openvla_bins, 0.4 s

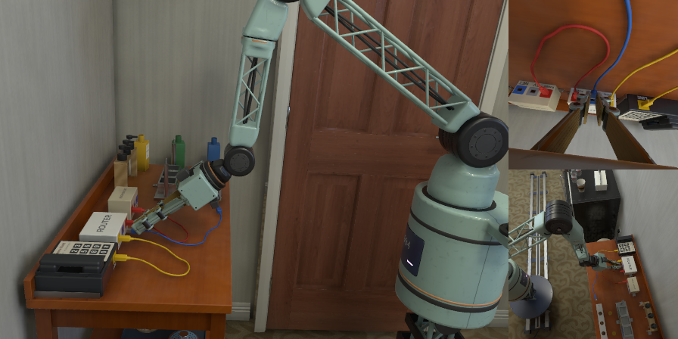R -318 155 1296, -82 55 15, 6 34 -94, 14. Camera 652, 8 -94 -33

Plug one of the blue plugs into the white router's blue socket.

120 127 128 128 128 128 0
